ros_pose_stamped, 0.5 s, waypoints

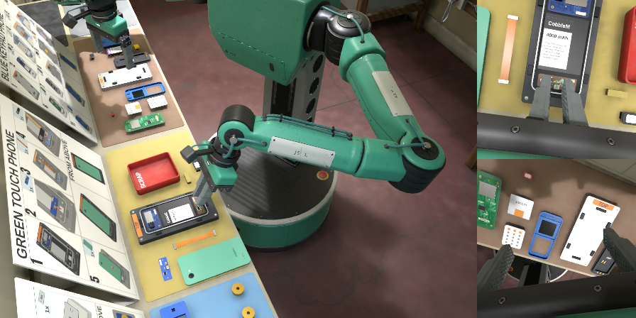R 437 -245 946, 0 0 -100, 0 -100 0, 110. L 600 197 854, 36 -22 -91, -50 -86 0, 14. Base. Camera 1032 636 1680, -52 -40 -75, -61 79 1
right_pose: {position: {x: 0.4367, y: -0.2449, z: 0.9464}, orientation: {x: -1.000, y: 0.000, z: 0.001, w: 0.001}}
right_gripper: {position: 0.1100}
left_pose: {position: {x: 0.5996, y: 0.1970, z: 0.8542}, orientation: {x: 0.942, y: -0.254, z: 0.209, w: 0.058}}
left_gripper: {position: 0.0143}
base: {forward: 0.0000, left: 0.0000, turn_left: 0.000}

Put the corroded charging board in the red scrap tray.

right_pose: {position: {x: 0.4368, y: -0.2450, z: 0.9464}, orientation: {x: -1.000, y: 0.000, z: 0.000, w: 0.001}}
left_pose: {position: {x: 0.5987, y: 0.1947, z: 0.8357}, orientation: {x: 0.942, y: -0.255, z: 0.209, w: 0.058}}
base: {forward: 0.0001, left: 0.0000, turn_left: 0.000}
